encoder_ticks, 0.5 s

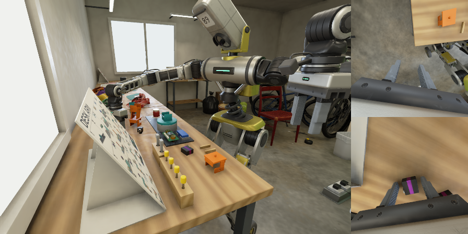R joints 75 45 -83 71 -99 83 7, 533 -315 18, 1 0 -100, 32 -95 1, 58. L joints 132 86 -113 117 -79 106 -6, 329 391 211, 0 1 -100, -62 -79 0, 46. Torso joints 382. Base. Camera 796 471 352, -60 -73 -32, -77 64 -1
2906,2565,1104,2861,922,2996,2131,58,3550,3026,766,3375,1152,3257,1975,46,382,0,0,2048

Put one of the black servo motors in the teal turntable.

2913,2569,1106,2869,925,3005,2129,25,3550,3027,766,3376,1152,3257,1975,46,382,0,0,2048
